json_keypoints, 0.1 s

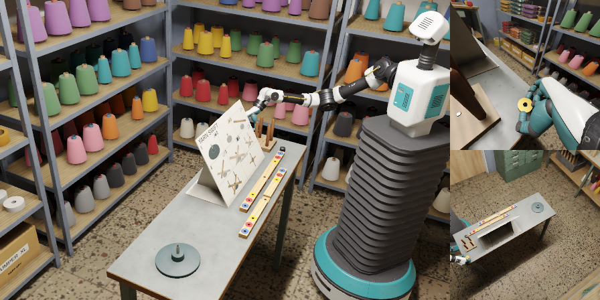R 574 -463 9, 16 45 -88, 94 -34 0, 17, tips 17 24 106, 17 68 108, 6 44 70, -10 40 62, -21 39 56. Base. Camera 1510 1159 1044, -38 -76 -52, -91 42 6
{"arm": {"points": [554.1, -517.9, 113.8, 556.5, -457.2, 8.7, 590.9, -469.6, 8.7], "thumb": [16.6, 24.1, 106.2], "index": [17.3, 67.6, 107.7], "middle": [6.5, 43.9, 69.8], "ring": [-9.5, 39.8, 61.7], "little": [-20.6, 39.2, 55.7]}, "base": [0.0, 0.0, 0.000]}

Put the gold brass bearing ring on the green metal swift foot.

{"arm": {"points": [554.5, -517.9, 134.5, 564.0, -459.7, 29.5, 584.2, -466.9, 29.5], "thumb": [16.7, 27.6, 105.0], "index": [18.3, 61.3, 105.3], "middle": [6.5, 43.9, 66.8], "ring": [-9.5, 39.8, 58.7], "little": [-20.6, 39.2, 53.7]}, "base": [0.1, 0.0, 0.000]}
